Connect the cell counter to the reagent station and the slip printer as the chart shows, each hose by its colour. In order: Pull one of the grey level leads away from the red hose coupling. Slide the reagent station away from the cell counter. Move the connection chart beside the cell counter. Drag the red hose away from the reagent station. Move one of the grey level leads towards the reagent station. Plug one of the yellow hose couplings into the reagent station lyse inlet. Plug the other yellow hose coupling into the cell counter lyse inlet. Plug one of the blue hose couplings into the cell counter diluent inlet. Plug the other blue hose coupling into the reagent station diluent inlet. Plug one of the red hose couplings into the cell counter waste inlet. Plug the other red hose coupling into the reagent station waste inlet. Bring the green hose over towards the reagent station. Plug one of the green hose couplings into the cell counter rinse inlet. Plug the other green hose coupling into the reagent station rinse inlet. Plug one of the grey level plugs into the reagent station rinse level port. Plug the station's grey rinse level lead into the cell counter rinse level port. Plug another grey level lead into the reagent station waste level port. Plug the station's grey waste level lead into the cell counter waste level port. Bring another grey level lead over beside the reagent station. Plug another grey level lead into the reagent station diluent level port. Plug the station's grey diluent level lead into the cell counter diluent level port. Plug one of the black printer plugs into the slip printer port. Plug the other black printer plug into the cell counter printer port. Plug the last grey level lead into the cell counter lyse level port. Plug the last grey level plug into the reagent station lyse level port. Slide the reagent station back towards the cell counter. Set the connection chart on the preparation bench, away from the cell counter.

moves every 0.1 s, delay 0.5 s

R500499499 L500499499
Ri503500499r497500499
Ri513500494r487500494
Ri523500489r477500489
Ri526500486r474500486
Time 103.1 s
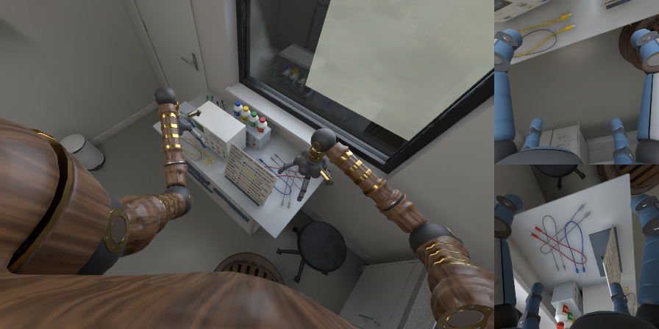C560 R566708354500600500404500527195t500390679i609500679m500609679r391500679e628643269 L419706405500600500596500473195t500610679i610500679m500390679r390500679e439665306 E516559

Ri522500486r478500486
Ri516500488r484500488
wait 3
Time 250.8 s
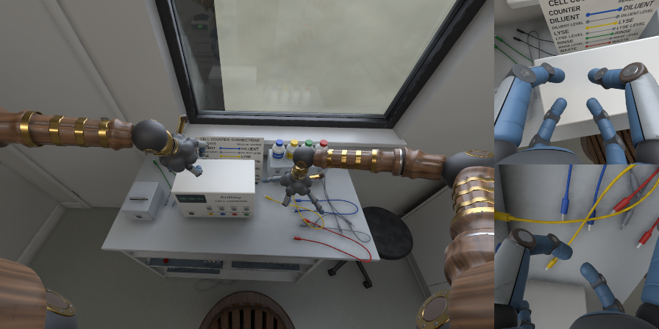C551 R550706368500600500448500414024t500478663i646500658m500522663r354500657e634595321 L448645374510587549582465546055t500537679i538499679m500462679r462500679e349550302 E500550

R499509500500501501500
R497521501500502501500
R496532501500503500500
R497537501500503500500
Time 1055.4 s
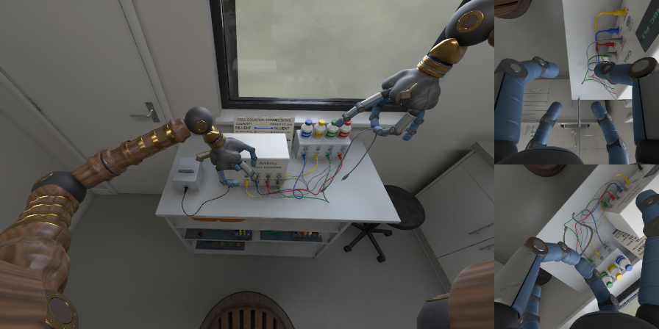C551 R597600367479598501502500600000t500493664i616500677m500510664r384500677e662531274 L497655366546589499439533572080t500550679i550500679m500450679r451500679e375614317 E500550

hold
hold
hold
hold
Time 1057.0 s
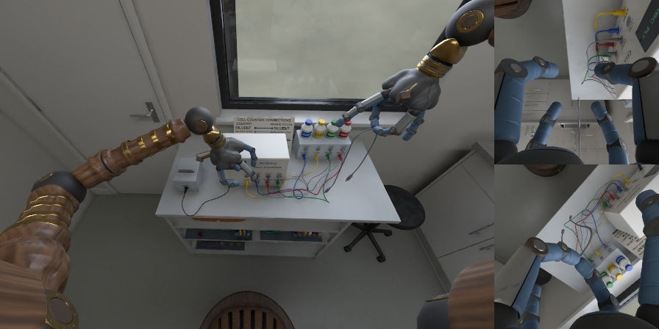C551 R597600367479598501502500600000t500493664i616500677m500510664r384500677e662531274 L497655366546589499439533572080t500550679i550500679m500450679r451500679e375614317 E500550

hold
L519506499500501501500t500497500i498500500m500502500r503500500
L539513499t500495500i495500500m500505500r505500500
L548517500500501502500
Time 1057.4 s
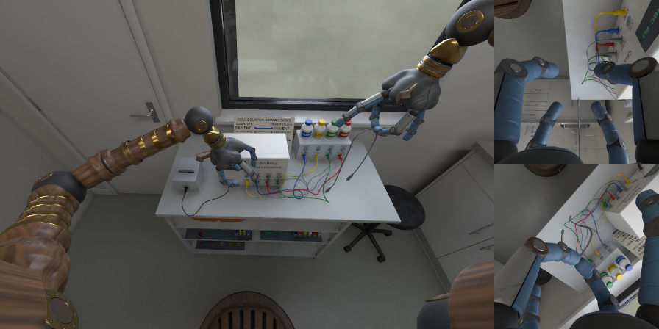C551 R597600367479598501502500600000t500493664i616500677m500510664r384500677e662531274 L497655366546589499439533572080t500550679i550500679m500450679r451500679e375614317 E500550

L548516500501501502500t500495500i495500500m500504500r505500500e540500525
L547516499501502502500t500496500i495500500m500505500
L546515499t500493498i490500497m500510497r511500497
L546515499501501501500t500499500i499500500m500501500r502500500
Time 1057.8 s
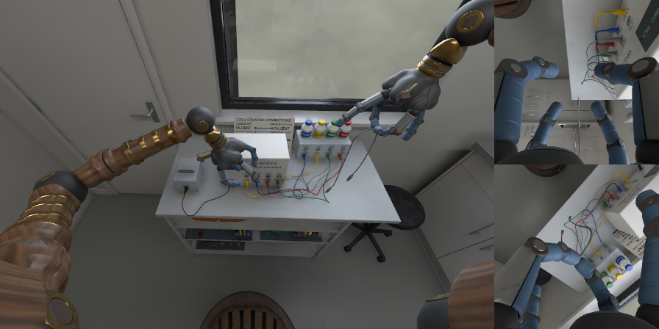C551 R598600367479598501502499600000t500493664i616500677m500510664r384500677e663531274 L503657367546589499439532573078t500548679i549500679m500451679r452500679e382615322 E500550

R497498498 L546515499501501501500t500494498i492500497m500508497r509500497
L546515499501501501500t500502501i503500501m500497501r496500501e546498515
L547516499501501501500i502500501m500498501e547497513
L547516500501501501500m500496502e549498510
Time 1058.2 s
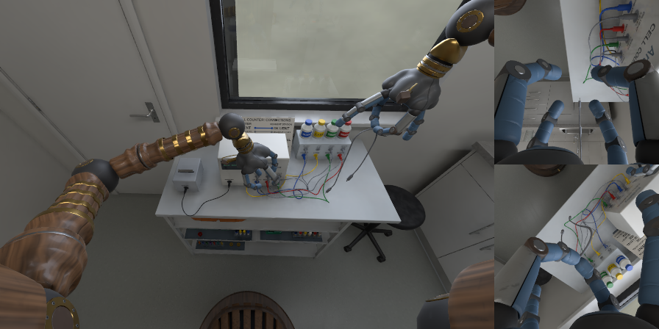C551 R597600367479598501502500600000t500493664i616500677m500510664r384500677e662531273 L524664367543590497440530574066t500542679i543500679m500457679r457500679e399615332 E500550

L546515500501501501500
L544514499501501501500
L541513499501501501500
L532510499501501501500
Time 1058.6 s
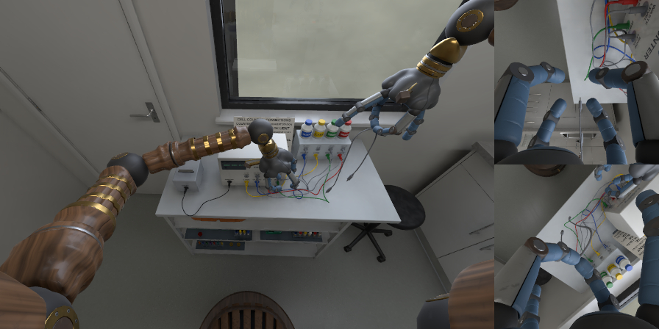C551 R597600367479598501502500600000t500493664i616500677m500510664r384500677e662531274 L544672367540591497441529575058t500539678i538500677m500461677r462500677e419615339 E500550

L521506499
L510502499
hold
hold
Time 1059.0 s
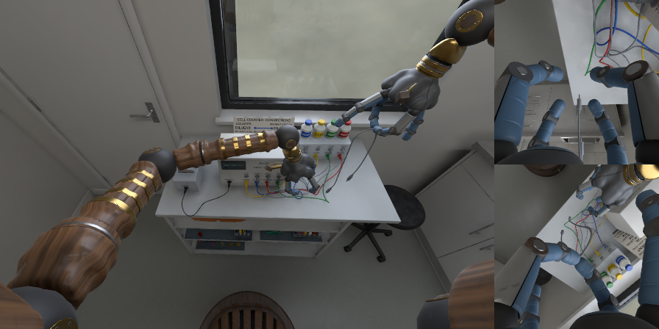C551 R597600367479598501502500600000t500493664i616500677m500510664r384500677e661531274 L564679368538593496442527576063t500541679i541500678m500458679r458500678e440615341 E500550

hold
L507500498t500498500i498500500m500502500r501500500e510496501
L515501498t500492500i493500500m500508500r507500500
L518501498501500499500t500489500i489500500m500512500r511500500
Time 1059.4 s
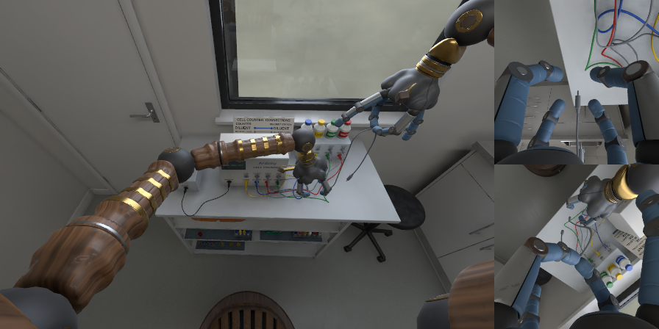C551 R596600367479598501502500600000t500493664i616500677m500510664r384500677e661531274 L572682368537593496442526577063t500541679i541500678m500458679r458500678e446615341 E500550

L518500497t500494500r511500500
L517500497501500499500t500493497i489500496m500511496r510500496
L517500497t500499500i499500500m500502500r501500500
L516501498501500499500t500497499i495500498m500506498r505500498
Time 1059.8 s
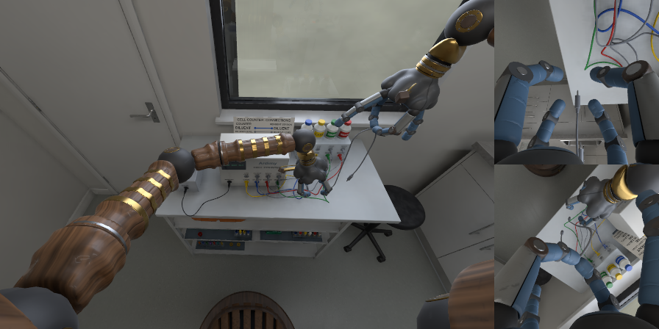C551 R597600367479598501502500600000t500493664i616500677m500510664r384500677e662531274 L575682368537593496442526577062t500540679i540500678m500459679r459500678e450614341 E500550

L515500497t500487494i481500491m500520490r519500491
L509500497t500500501i501500502m500498501r498500502
L503499499t500498499i497500499m500504499r503500499
L499499499500500499500t500507505i512500506m500487507r488500507
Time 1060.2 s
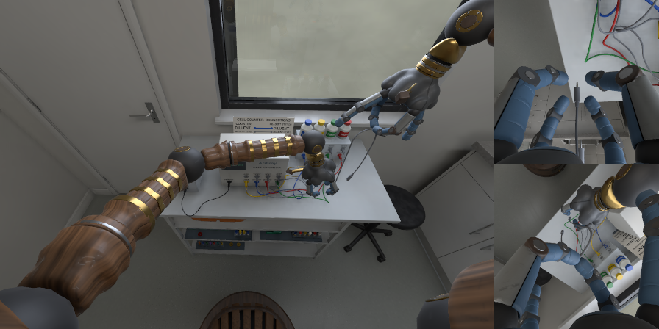C551 R597600367479598501502500600000t500493664i616500677m500510664r384500677e661531274 L583683367538593497442526577039t500530677i528500677m500472677r471500677e457613340 E500550

Lt500504502r494500503
Lm500493503
hold
hold
